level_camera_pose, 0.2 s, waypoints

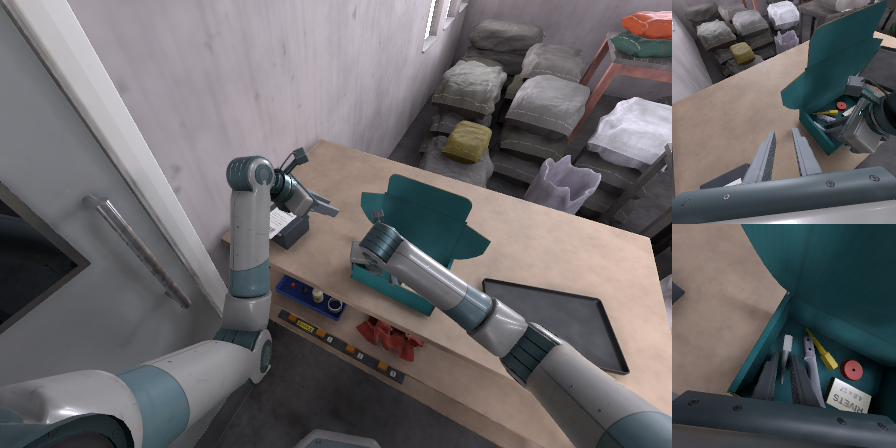R 111 716 475, 8 91 41, 98 0 -18, 21. L -19 550 543, 56 73 39, 57 0 -82, 30. Base. Camera 738, 0 75 66, 100 0 0
R528679369508591541598500482021 L495637386556573539557500418030 B500500500

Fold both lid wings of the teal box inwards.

R528679369507591540598500482021
